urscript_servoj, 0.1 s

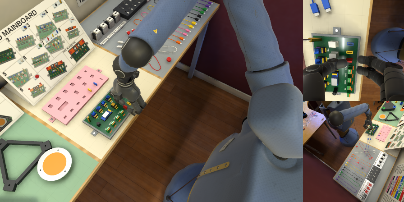R joints 133 22 -113 125 -62 29 10, 567 -1 781, 2 1 -100, -100 -4 -2, 24, tips 0 -28 164, 15 19 160, -15 19 160. Torso joints 319. Base. Camera 233 352 1618, 27 -44 -85, -83 -56 3
servoj([2.3250, 0.3754, -1.9637, 2.1797, -1.0853, 0.4986, 0.1825])
rq_move(215)
set_thumb([0.000, -0.028, 0.164])
set_index([0.015, 0.019, 0.160])
set_middle([-0.015, 0.019, 0.160])
set_torso([0.319])
set_base([0.000, 0.000, 0.0000])

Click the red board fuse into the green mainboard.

servoj([2.3265, 0.3677, -1.9723, 2.1193, -1.1005, 0.5409, 0.1696])
rq_move(206)
set_thumb([0.000, -0.030, 0.165])
set_base([0.000, 0.000, -0.0001])
